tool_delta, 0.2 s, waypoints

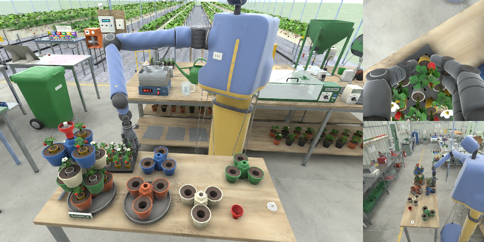R -322 838 953, 0 100 1, 79 0 -61, 24, tips 0 -23 177, 15 23 178, -15 24 178. Base. Camera 895, 0 54 84, 100 -1 0

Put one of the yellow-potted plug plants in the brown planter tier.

R500501483500500500485t500505499i500497499m500495499 B500500500
